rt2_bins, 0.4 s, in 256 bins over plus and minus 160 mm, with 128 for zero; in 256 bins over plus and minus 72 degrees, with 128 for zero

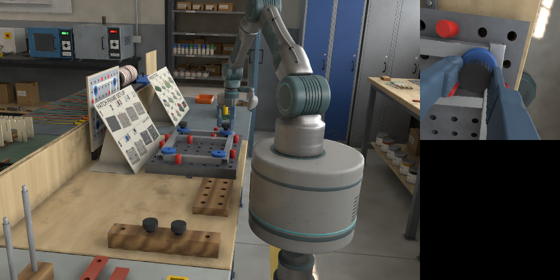R 437 -429 101, 0 0 -100, -99 -13 0, 38. Base. Camera -217 1200 598, 40 -86 -31, -90 -43 2

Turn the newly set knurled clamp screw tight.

0 132 140 128 129 128 40 177 128 128 128
